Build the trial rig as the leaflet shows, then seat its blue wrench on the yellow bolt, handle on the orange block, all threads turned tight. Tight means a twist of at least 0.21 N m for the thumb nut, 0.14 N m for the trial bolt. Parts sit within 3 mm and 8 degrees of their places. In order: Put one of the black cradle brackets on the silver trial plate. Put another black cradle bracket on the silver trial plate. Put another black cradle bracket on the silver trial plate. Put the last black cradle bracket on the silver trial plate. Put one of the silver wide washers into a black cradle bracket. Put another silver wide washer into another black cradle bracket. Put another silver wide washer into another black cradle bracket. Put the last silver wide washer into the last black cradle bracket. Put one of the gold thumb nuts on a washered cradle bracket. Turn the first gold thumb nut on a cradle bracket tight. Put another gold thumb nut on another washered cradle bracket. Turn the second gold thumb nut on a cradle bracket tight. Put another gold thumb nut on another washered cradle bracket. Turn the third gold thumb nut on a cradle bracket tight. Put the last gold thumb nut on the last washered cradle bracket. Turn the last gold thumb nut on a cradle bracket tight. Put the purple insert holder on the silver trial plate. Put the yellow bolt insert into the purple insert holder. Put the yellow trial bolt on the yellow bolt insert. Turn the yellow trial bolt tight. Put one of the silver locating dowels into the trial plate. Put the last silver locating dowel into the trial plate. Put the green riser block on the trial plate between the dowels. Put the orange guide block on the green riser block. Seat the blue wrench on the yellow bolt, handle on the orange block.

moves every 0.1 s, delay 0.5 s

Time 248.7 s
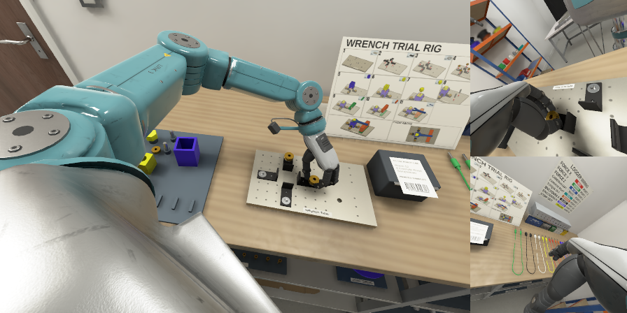C550 R638544255500600501577500564096t515488623i521606624m504606625e603501167 L554620332503600495449505586017t522469623i524436624m504438624e479550349 E550550

L500499497500508500500
L500499497500513500500t493467485
L500499497499510500500
hold
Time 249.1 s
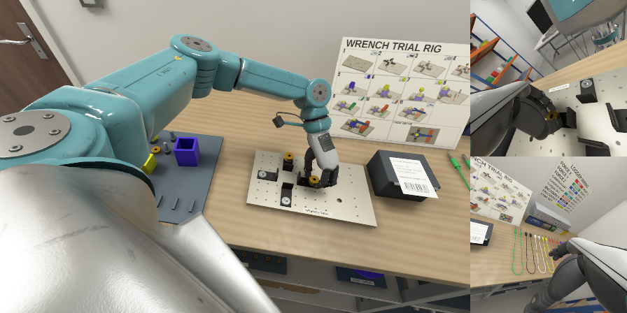C550 R638544255500600501577500564096t515488623i521606624m504606625e603501167 L555620332502600496457505590017t522469623i524436624m505438624e481550349 E550550

Lt492467484i497515495
hold
hold
L500499498500498500500t495482494i499508498m500507497
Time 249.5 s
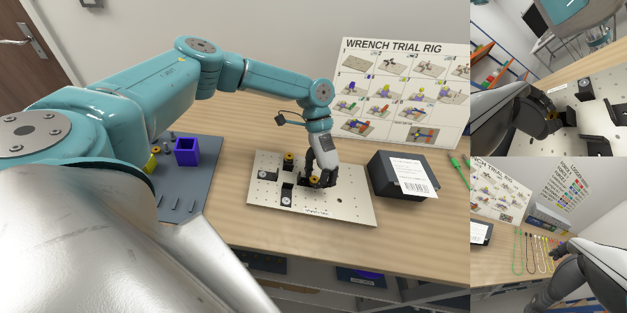C550 R638544255500600501577500564096t515488623i521606624m504606625e603501167 L555620332502600496467505594017t521469623i524436624m505438624e484551348 E550550

L500499498500496500500t501500500i501500500m500501500
L500499497500494500500t500501500i501499500m500499500
L500499498500494500500t500501500i500498500m500498500
L499500499500495500500t499500500i500497500m500497500
L500500499500497500500t500500499i500497500m500497500
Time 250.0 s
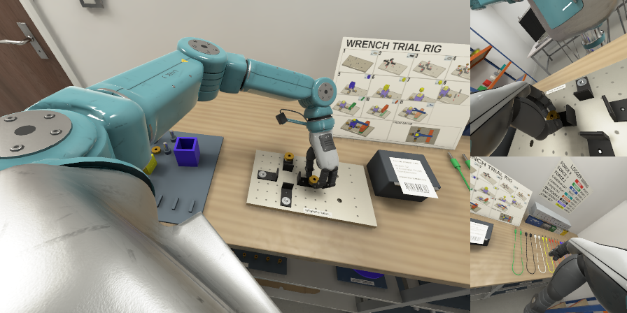C550 R638544255500600501577500564096t515488623i521606624m504606625e603501167 L555620332502600495468505595017t521469623i523436624m505438624e483551348 E550550

Lt497505499i500495500m501494500
L500500500t495505500
Lt494505501i500498501m501496501
Lt496501501
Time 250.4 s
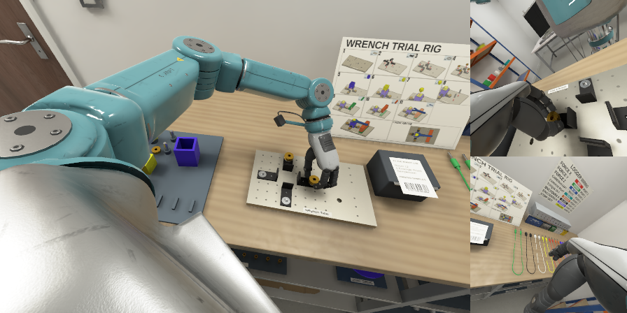C550 R638544255500600501577500564096t515488623i521606624m504606625e603501167 L555620332502600495460505591023t521473624i524434625m505436624e481551349 E550550

L500498500t498500500i500499500m500498500
L500488500i500499500m500499500
L498476500e496485504
L487467499500502500500e485479506
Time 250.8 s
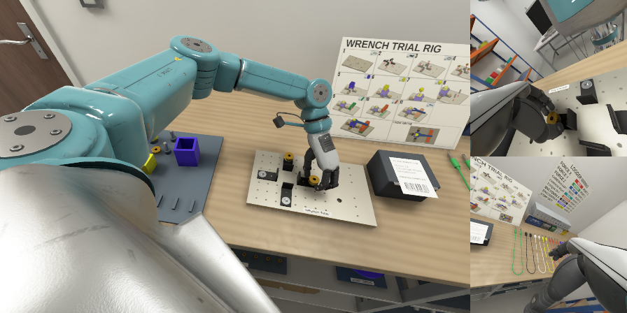C550 R638544255500600501577500564096t515488623i521606624m504606625e603501167 L555620332502600495458505591033t518478624i524429625m506430624e480551349 E550550

L473464497500505500500
L456475495500509500500
L443490493500512501500
L436498492500513501500e451496501
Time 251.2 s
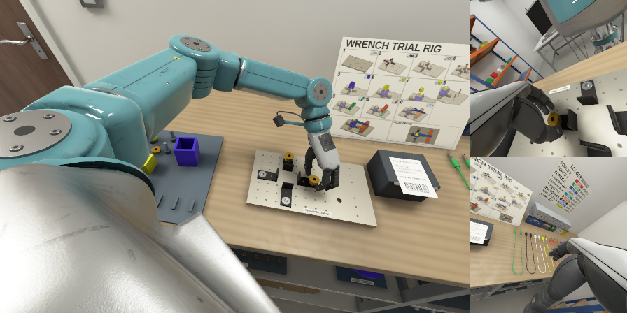C550 R638544255500600501577500564096t515488623i521606624m504606625e603501167 L554617332502600495458505591035t515478624i524428625m506428625e479548350 E550550

L435500492499513501500e449497497
L435500492499514501500e452496494
L435500492499514501500
L436501492500513500500
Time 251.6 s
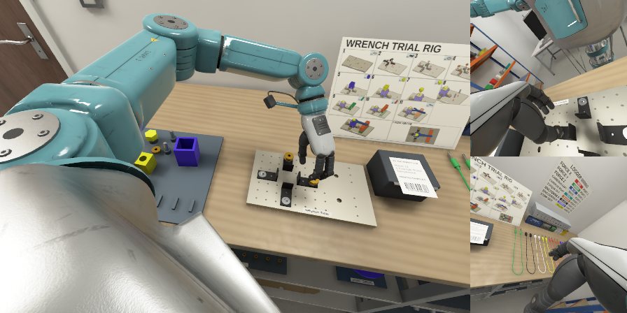C550 R638544255500600501577500564096t515488623i521606624m504606625e603501167 L541605330502600496467505594035t515478624i524428625m506428625e464542352 E550550

L436501492500513500500
L435500492499514501500
L435500492499514502500
L435501492500513501500
